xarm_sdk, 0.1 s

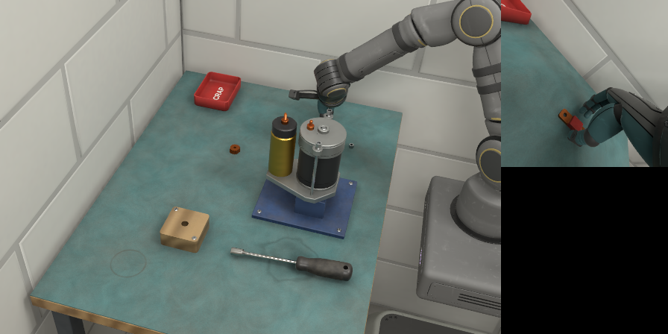R 434 -215 24, 0 0 -100, 1 -100 0, 34, tips 13 16 105, 17 62 106, 4 63 105. Base. Camera 320 977 901, 18 -73 -66, -96 -27 4
arm.set_servo_cartesian([434.0, -214.6, 24.1, 180.0, 0.3, 0.4])
arm.set_gripper_position(359)
arm.move_thumb(12.9, 15.7, 104.6)
arm.move_index(17.2, 62.0, 105.5)
arm.move_middle(3.6, 62.7, 105.1)
base.move(0.0, 0.0, 0.0)

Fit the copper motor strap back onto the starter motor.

arm.set_servo_cartesian([433.0, -215.1, 13.2, 180.0, 0.3, 0.4])
arm.set_gripper_position(270)
arm.move_thumb(12.9, 20.1, 104.5)
arm.move_index(17.2, 56.1, 105.5)
arm.move_middle(3.6, 57.8, 105.1)
base.move(-0.1, 0.2, 0.0)
